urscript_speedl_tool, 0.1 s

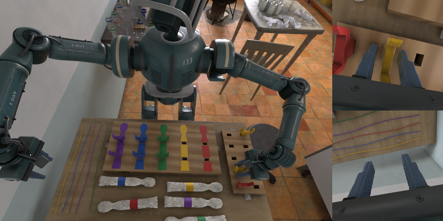R -382 550 146, 0 100 1, -2 1 -100, 46. L 341 742 191, -34 94 1, 2 0 100, 34. Base. Camera 771, 2 83 56, 100 -2 0

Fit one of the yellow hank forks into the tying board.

speedl(in_tool([0.000, 0.000, 0.000, 0.00, 0.00, 0.00]), a=5) # right
rq_move(149) # right
speedl(in_tool([0.000, 0.000, 0.000, 0.00, 0.00, 0.00]), a=5) # left
rq_move(254) # left
set_base([0.000, 0.000, 0.00])
